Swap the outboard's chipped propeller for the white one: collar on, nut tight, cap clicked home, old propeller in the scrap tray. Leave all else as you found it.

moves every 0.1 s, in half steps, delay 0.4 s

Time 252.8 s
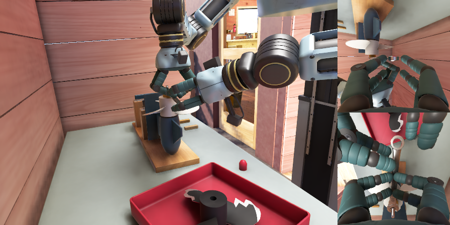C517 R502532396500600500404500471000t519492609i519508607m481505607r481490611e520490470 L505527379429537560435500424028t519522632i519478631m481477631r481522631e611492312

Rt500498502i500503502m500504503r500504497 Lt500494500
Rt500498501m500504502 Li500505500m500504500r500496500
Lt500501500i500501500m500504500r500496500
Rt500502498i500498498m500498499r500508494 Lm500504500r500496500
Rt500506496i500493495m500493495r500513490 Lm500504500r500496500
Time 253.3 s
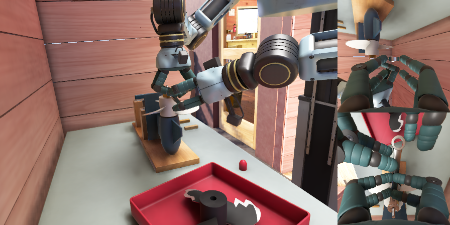C517 R502532396500600500404500471000t519493607i519505606m481503605r481491611e521490470 L505528380429537560435500424022t519518631i519480631m481480631r481520631e611493313

Rt500507495i500490492m500491493r500515487 Lm500504500r500496500
Ri500492494 Lm500504500r500496500
Rt500501499i500497498m500499499r500510492 Lm500504500r500496500
Rt500498502i500502502m500504503r500504497 Lm500504500r500496500
Rt500498502i500503502 Lm500504500r500496500
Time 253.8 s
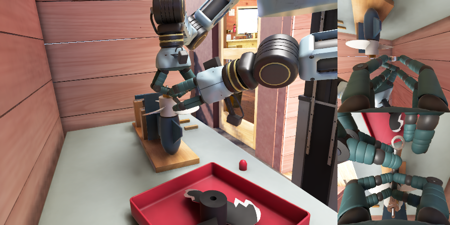C517 R502532396500600500404500471000t519494607i519505606m481502605r481491611e521490470 L505528380429537560435500424021t519519631i519481631m481486631r481515631e611493313

Lm500504500r500496500
Ri500501500m500501501r500506496 Lm500504500r500496500
Rt500504497i500495496m500496497r500511492 Li500500499m500504500r500496500
Rt500507495i500490493m500491493r500515488 Lt500496499i500506498m500504498r500496498
Rt500507495i500490493m500491493r500515487 Lt500494498i500510497m500507496r500493496
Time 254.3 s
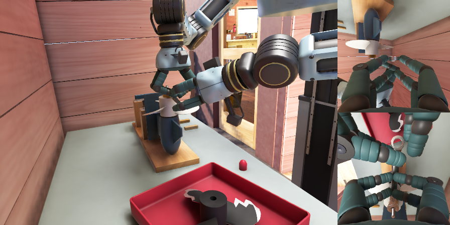C517 R502532396500600500404500471000t519492608i519507607m481505607r481490611e521490470 L505528380429537560435500424021t519519631i519481631m481491631r481509631e611493313

Rt500503497i500495496m500496497r500512490 Lt500493498i500511497m500509495r500491495
Rt500499500i500499500m500501501r500507494 Lt500493498i500511496m500510495r500490495
Rt500498501i500503502m500504503r500504497 Lt500492498i500512496m500511495r500489495
Rt500498501 Lt500492497i500513495m500512494r500488494
Lt500491497i500515495m500513494r500487494
Rt500502499i500498498m500498499r500508494 Li500516494m500514493r500486493
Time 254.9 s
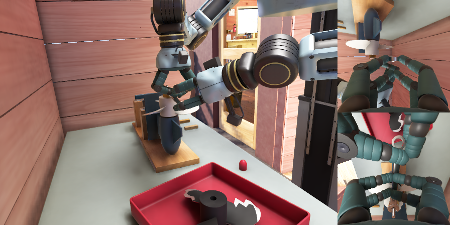C517 R502532396500600500404500471000t519494607i519505606m481502605r481491611e521490470 L505528380429537560435500424017t519517630i519484630m481494630r481506630e611493313

Rt500505496i500493495m500493495r500513490
Rt500507494i500490492m500491492r500515487
Rt500505496i500492494m500493494r500515488
Rt500502499i500497498m500499499r500510492 L498500502
Rt500498502i500503502m500504503r500504497
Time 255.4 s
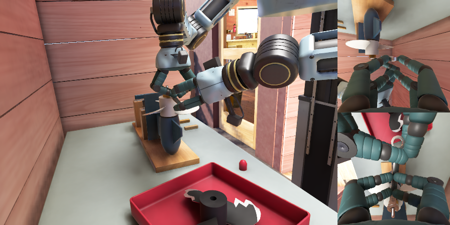C517 R502532396500600500404500471000t519493608i519507607m481504607r481490611e520490470 L505528380429537560435500424016t519516630i519484631m481494630r481506630e611493313

Rt500498502
hold
Rt500501499i500498499m500499499r500508494
Rt500505496i500493495m500494495r500512490
R500500502500500500500t500507494i500490492m500491492r500515487
Rt500506495i500492493m500492494
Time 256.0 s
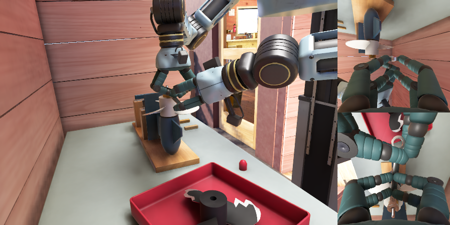C517 R502532396500600500404500471000t519492608i519507607m481505607r481490611e521490470 L505528380429537560435500424016t519516630i519484631m481494630r481506630e611493313

Rt500505497i500493495m500494496r500514488
Rt500504497i500494495m500495496
Rt500503497i500495495
Rt500499499i500500498m500500499r500508492
Rt500490502i500510502m500510503r500498497
Rt500485503i500516504m500516504r500490499
Rm500515504r500490499
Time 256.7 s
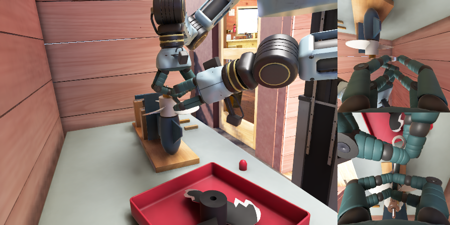C517 R502533396500600500404500471000t519494606i519505605m481502605r481491610e521490470 L505528380429537560435500424016t519516630i519484631m481494630r481506630e611493313

Rt500494501i500508502
Ri500503501r500497500
Rt500501500m500501500
Ri500499500
Rt500502500i500499500
hold
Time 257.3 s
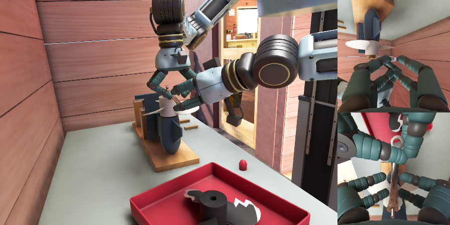C517 R502532396500600500404500471024t519479609i519519608m481517609r481482609e520490469 L505528380429538560435500424016t519516630i519484631m481494630r481506630e611493313

Ri500499500
Rr500501500
R500498502500502500500t500501500i500499500
R498498502500504500500 L500494502
R496498502498506500500 L500492502
R496500502498508500500 L500490504
R498500502500508500500 L498488504
R498500502500508500500 L498488504
hold
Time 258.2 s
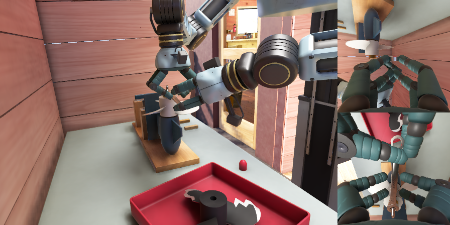C517 R502532396500600500404500472020t519482609i519518609m481518609r481482609e521490469 L505528380429537560435500424016t519516630i519484631m481494630r481506630e611493313

hold
L500496504
hold
hold
hold
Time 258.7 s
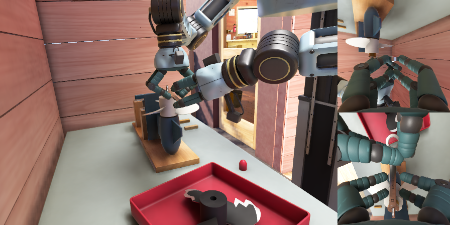C517 R501532396500600500403500477019t519482609i519518609m481518609r481482609e521490469 L505526379429538560435500424016t519516630i519484631m481494630r481506630e611493313

hold
hold
R500498504
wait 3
R502500504t500505500i500496500m500495500r500505500
R504502506
R504504506i500496500m500495500
R504504504m500498499r500502499
Rt500502499i500496498m500497498r500504498
Rm500497498
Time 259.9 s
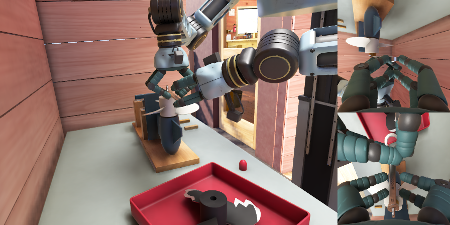C517 R501532396500600500403500477018t519483609i519517609m481517609r481483609e521490470 L505526380429538560435500424016t519516630i519484631m481494630r481506630e611493313

Rt500502499m500497499 L498498502
Ri500497499r500503499
hold
Rm500498499
hold
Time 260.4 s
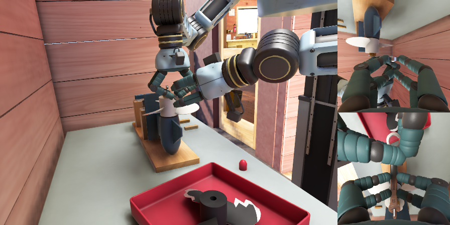C517 R501533397500600500403500477007t519489608i519512607m481512607r481489608e521490470 L505526380429538560435500424016t519516630i519484631m481494630r481506630e611493313

Ri500499500
Rr500503498
hold
hold
Rt500502499i500498499m500498499r500503499
Rm500498500
R500500502t500501500
Rt500501500i500498499
R500498502i500497499m500497499r500504498
Rt500502499i500496498m500496498
Rr500506497
Rt500503498i500495497m500495497
Rr500507496
Ri500494496m500494496
Rr500507495 Li500517493
hold
Lt500485494i500526487m500523486r500478487
L498498502t500478490i500535479m500531478r500469478
L496498502t500478489i500535478m500532477r500468477
Li500536477m500532476
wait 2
R498500502500500500500 L494498502500502500500
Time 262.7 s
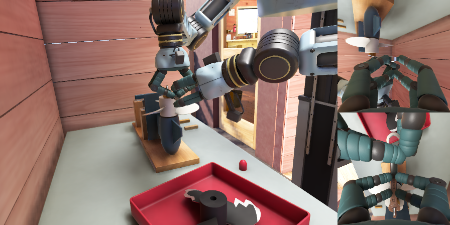C517 R501532397500600500403500477003t519490607i519510607m481510608r481490608e521490470 L505526379429538560435500424014t519515630i519484630m481495630r481505630e611493312

R498500502500502500500 L490498503
R496500502 L488498501500504500500
R496500502500502500500 L484498501500504502500
R494500500500504500500 L482498501500506502500
R494500500500504500500 L480498501500506502500
R492500501500506500500 L480498501500508502500t500481492
R492500501500506500500 L478498502500508502500
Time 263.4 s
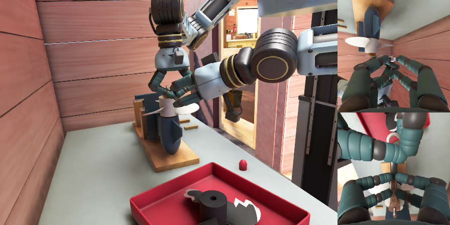C517 R501532397500600500402500479004t519490607i519510608m481510608r481490608e521490470 L504526379431538561434501425014t519514629i519484631m481495630r481505630e610492312

R492500501 L478498502
Rt500504498
R492500501500502500500 Lt500481490i500538478
hold
hold
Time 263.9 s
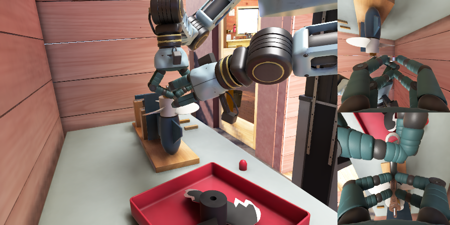C517 R501532397500600500402500482003t519490608i519510607m481510608r481490608e521490469 L503526379434538565430501428014t519512629i519482631m481495630r481505630e607491311

R492500501500502500500 L480498503500500504500
R492500501500504500500 L480498503500502504500
R490500501500506500500 L478498504
L476500504500502504500
hold
R490502501
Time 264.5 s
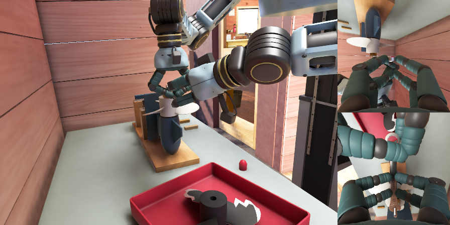C517 R501532397500600500401500483003t519490608i519509607m481510608r481490608e521490469 L503525379435538566429501429014t519511628i519481631m481495630r481505630e606491311

Ri500496497
hold
hold
R492502501500498498500 L484498505500494502500
R494502500500496498500 L488498505500490502500
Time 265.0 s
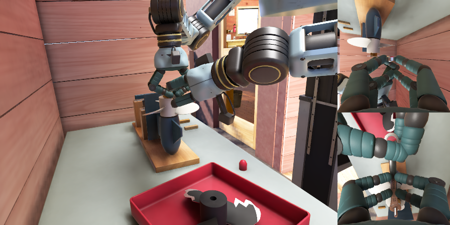C517 R501532397500600500401500485003t519489608i519509607m481510608r481490608e521490469 L503526379437538567428501431014t519510627i519480631m481495630r481505630e605491311

R498502502500492500500 L496500506500486502500
R500502502500490500500 L503500508500486504500e516498499
R502502504500490500500 L509498509500486504500e522502502
R504500504500490500500 L513498511500488504500e527506506
R506500506500490500500 L515498513500488502500e531514516
R506500506500490500500 L515498511502488502500t499481490i500537479e532518520
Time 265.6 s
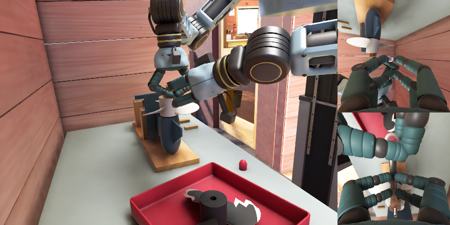C517 R501532397500600500402500483003t519490608i519509607m481510608r481490608e521490469 L503526379435539565430501429014t519510628i519480631m481495630r481505630e606491310

R506500506500492500500 L513496509502490502500e525516518
Li500535481e515510511
hold
Lt500479489
hold
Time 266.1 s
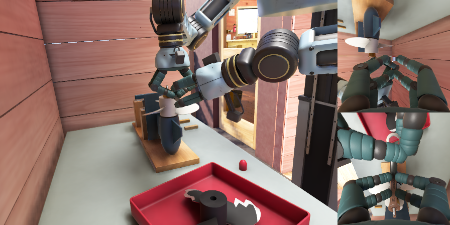C517 R501532397500600500403500476003t519490608i519510608m481510608r481489608e521490470 L505526379429538559436500423014t519513629i519483631m481495630r481505630e611492312

L500498506
Lt500489495i500519492m500518490r500483490
Lt499500500i500501500m500501500r500501500
Lt500502500i500498500m500498500r500502500
Rt500504497i500495498m500493495 L500498506t500503500i500496500m500496500r500504500
Lt500510501i500490500m500484500r500515500
Lt500513501i500489499m500483500r500516500
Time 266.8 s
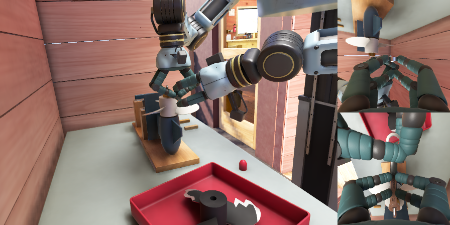C517 R502532397500600500403500474003t519490608i519510607m481510608r481490608e521490470 L506526379427537557438500421015t519514629i519483631m481495630r481505630e613493313

Lt500509502i500493500r500513501
Lt500501501i500499500r500507500
Li500503500m500497500
Lr500502500
Li500502500
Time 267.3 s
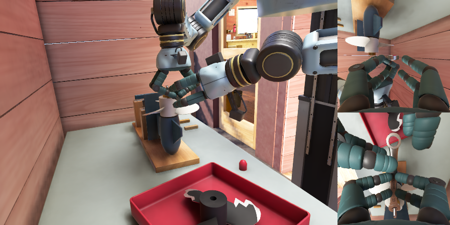C517 R502533397500600500403500474003t519490608i519510608m481510608r481490608e521490470 L506525380427537557438500421037t518526630i519473631m481480631r481520631e613493313

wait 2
L506496500
L512494495
L523488486
L534484477
L552480466
L563480459
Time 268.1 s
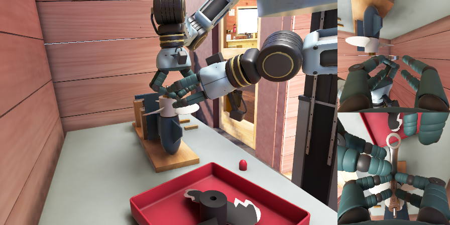C517 R502533397500600500403500474003t519490608i519510608m481510608r481490608e521490470 L506525380427537557438500421034t518525631i519475631m481476631r481525631e613493313

L573492463498500498500
L578510474496498496500
R502498500 L580538500493496492500
R504498498 L580564522493494488500
R507496491 L579584540491492487500
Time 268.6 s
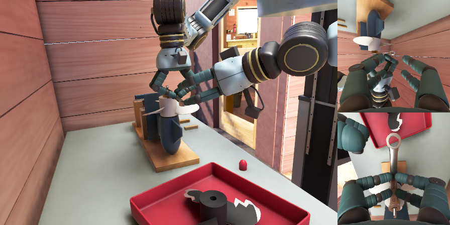C517 R502533397500600500403500474003t519490608i519510608m481510608r481490608e521490470 L514523374427537557438500421034t518525631i519475631m481476631r481525631e619484307

R511492485 L578596547491490487500
R516480477 L578600551489490485500
R520468474 L578602551489490485500
R525458488500498500500e487484489 L578602553489490483500e575538623
R533456510e479478514 L578602555489490483500e569528627
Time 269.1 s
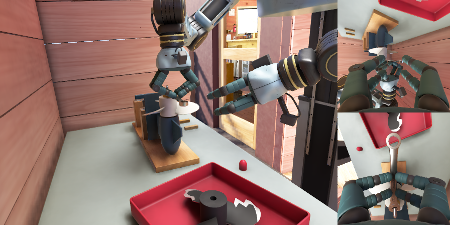C517 R502533397500600500403500474003t519490608i519510608m481510608r481490608e521490470 L528529373428542555440501420034t518525631i519475631m481476631r481525631e632481309

R545466547500496500500e472472552 L576598555491490485500e561520628
R558482578e470466584 L570590553491490485500e549510619
R568498603500496498500e476460610 L557574542491492489500e533506594
R573508619502496498500i500495496m500493493r500507496e491468621 L542552531493494490500
R573516625502494498500 L525530518
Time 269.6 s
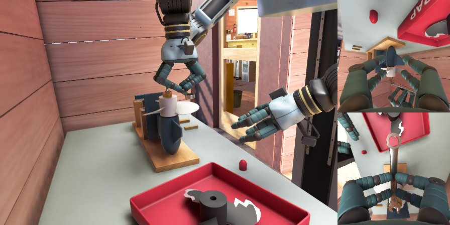C517 R506527393500600500404500474003t519490608i519510608m481510609r481490608e520488467 L544552383429554545446501416034t518525631i519475631m481476631r481525631e648491331

R571520627502494498500
R561524628502494498500
R548530631502494498500 L502502500
R525536631502492498500
R505542630502490498500
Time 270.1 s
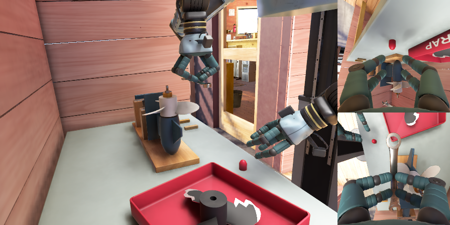C517 R519526412499600499404498471003t519491608i519510608m481510608r481490608e516482487 L555566391431561539451500413034t518525631i519475631m481476631r481525631e655492348

R491550629502490498500
R489556627502490498500
R497560627502492500500
R511562626500492500500
R527566620500492500500
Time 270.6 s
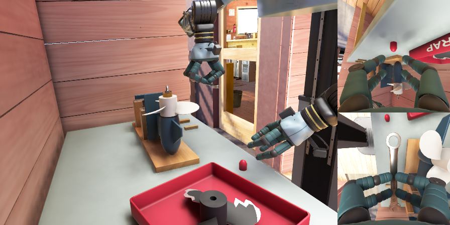C517 R526532437499600499406499466003t519491608i519510608m481510608r481490608e527476514 L556566391431561539451500413034t518525631i519475631m481476631r481525631e655492349

R532568616500492500500
R522574609502492500500
R501580600502492500500
R472586586502492500500
R447590576500490500500
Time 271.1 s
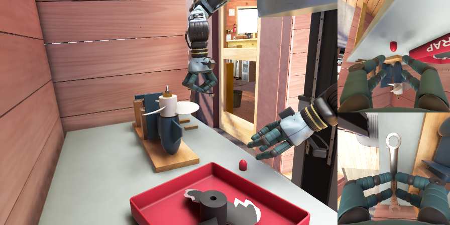C517 R527545463500600499408500460003t519491608i519510608m481510608r481490608e540461532 L555566391431561539451500413034t518525631i519475631m481476631r481525631e655492349

R432592561500492502500
R429590547500494502500
R442586532500496502500r500506497
R459578519
R478564508
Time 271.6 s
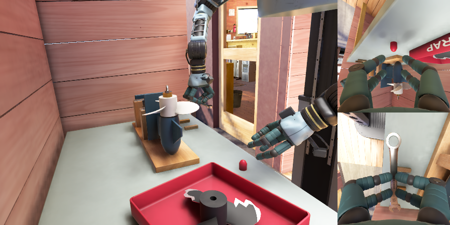C517 R526562482501600500411500455003t519490608i519510608m481510608r481490608e545456536 L556566391431561539451500413034t518525631i519475631m481476631r481525631e655492349

R492550501
R498534498
R502520498
hold
hold
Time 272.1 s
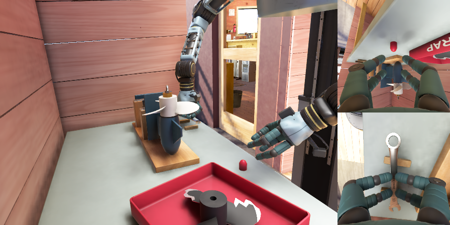C517 R515578489500600499412500452003t519490608i519510608m481510608r481490609e542466531 L555566391431562539451500413034t518525631i519475631m481476631r481525631e655492349

hold
hold
hold
L502500498
L502500496
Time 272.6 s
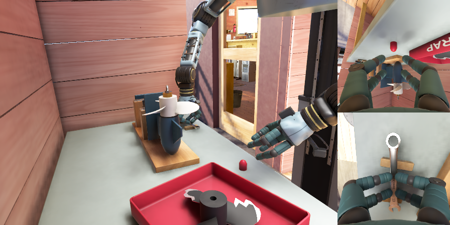C517 R514584489500600500412500452003t519490608i519510608m481510608r481490609e542470530 L556566391431561539451500413034t518525631i519475631m481476631r481525631e655492349

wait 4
R500502500t500502499i500497499m500496498r500503498
Rt500500499i500500499m500500501r500500501
Rt500498500i500502500m500502500r500498500
Rt500495500i500505500m500505500r500495500
Rt500494501i500506501m500506500r500493501
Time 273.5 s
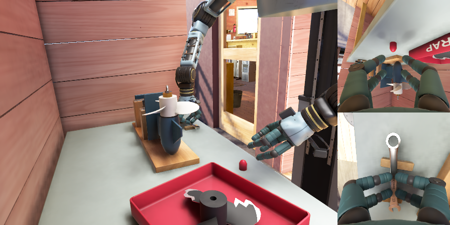C517 R514584489500600500412500452003t519490608i519510608m481510608r481490609e542470530 L556566391431561539451500413034t518525631i519475631m481476631r481525631e655492348

Rt500495501r500493501
R502498498i500503501m500503501r500497500
hold
hold
hold
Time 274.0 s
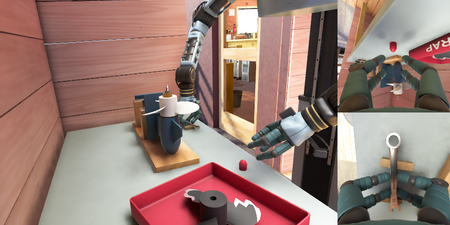C517 R514584489500600499412500452009t519487608i519513608m481513608r481487609e542470530 L556566391431561539451500413034t518525631i519475631m481476631r481525631e655492348

hold
hold
R500500498
R500500496
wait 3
R502494498 L496506502
R502488498 L488514507
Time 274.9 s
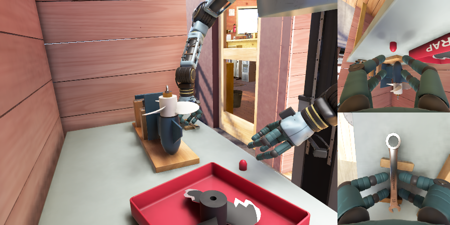C517 R514584489500600499412500452017t519483609i519516609m481517609r481483609e542470530 L556566391431561539451500413034t518525631i519475631m481476631r481525631e655492349

R502476498 L479528516
R502466498 L470540522e466534531
R503454492 L464546525e460538533
R505446486 L464546523e458538529
R508438475 L469538518
R510436469 L475530514
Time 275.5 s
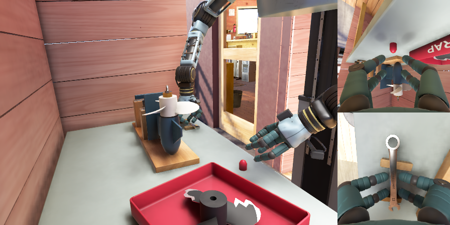C517 R514583489500600499412499452017t519483609i519516609m481517609r481483609e542469530 L554568392431561539451500413034t518525631i519475631m481476631r481525631e653494350

R510444471 L482520507
R508458477 L490512505
R507474485 L496506502
hold
hold
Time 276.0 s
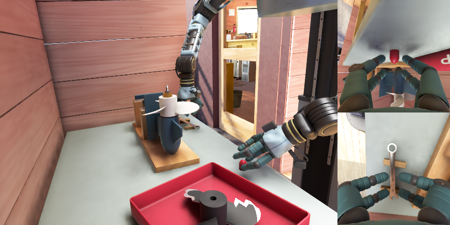C517 R515572486500600499412499452017t519483609i519516609m481517609r481483609e543463533 L547577396431561539451500413034t518525631i519475631m481476631r481525631e645501355

Lt500495500i500505500m500504500r500496500
hold
R500500500502498500500 Lt500495500r500496500
Lt500495500i500505500m500504500r500496500
Lt500495500m500504500r500496500
